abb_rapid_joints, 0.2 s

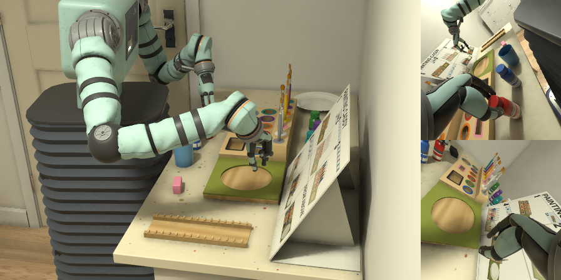R joints 16 56 -1 100 106 -88 -12, 453 -361 121, 0 0 -100, 63 77 0, 12, tips 13 22 104, 13 56 106, 5 36 62. L joints 14 19 -32 133 73 -111 23, 297 39 96, -1 0 -100, -35 94 0, 26, tips 13 -20 105, 17 -58 105, 3 -59 105. Torso joints 269. Base. Camera 425 -1572 780, -7 90 -44, 100 6 -3
T_ROB_R: MoveAbsJ [15.5,56.4,-1.1,100.0,105.9,-87.5,-11.9], vmax, fine, tool0;
T_ROB_R: g_MoveTo 11.6;
T_ROB_R: Set_thumb [12.8,22.3,104.5];
T_ROB_R: Set_index [12.6,56.5,105.7];
T_ROB_R: Set_middle [5.3,36.4,62.4];
T_ROB_L: MoveAbsJ [14.4,19.4,-32.5,133.4,72.8,-111.1,22.6], vmax, fine, tool0;
T_ROB_L: g_MoveTo 26.3;
T_ROB_L: Set_thumb [12.7,-19.6,104.8];
T_ROB_L: Set_index [17.4,-58.5,105.4];
T_ROB_L: Set_middle [3.5,-58.6,105.2];
Set_torso [268.8];
Set_base [0.0,0.0,0.0];

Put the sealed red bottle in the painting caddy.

T_ROB_R: g_MoveTo 11.5;
T_ROB_R: Set_thumb [12.9,22.4,104.5];
T_ROB_R: Set_index [12.4,56.4,105.6];
T_ROB_R: Set_middle [5.3,36.5,62.6];
T_ROB_L: MoveAbsJ [14.2,19.4,-32.5,133.3,72.6,-110.8,22.3], vmax, fine, tool0;
T_ROB_L: g_MoveTo 17.2;
T_ROB_L: Set_thumb [12.7,-24.7,104.8];
T_ROB_L: Set_index [17.4,-53.4,105.4];
T_ROB_L: Set_middle [3.5,-53.5,105.3];
Set_base [0.1,0.1,0.0];
